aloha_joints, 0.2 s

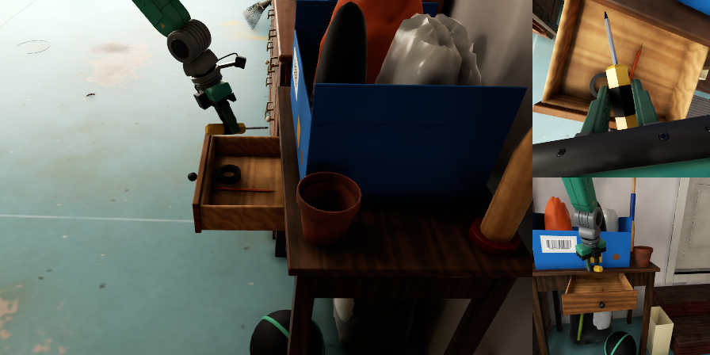R joints 96 -66 8 108 24 -20 120, -53 32 167, -5 -39 -92, -85 -47 24, 27. Torso joints 381. Base. Camera -975 -29 729, 79 -2 -61, -1 -100 2
[1.676, -1.160, 0.143, 1.881, 0.413, -0.348, 2.098, 0.25, 0.381, 0.000, 0.000, 0.000]

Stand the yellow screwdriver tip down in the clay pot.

[1.776, -1.160, 0.225, 1.905, 0.711, -0.394, 1.559, 0.00, 0.382, 0.000, 0.000, 0.000]
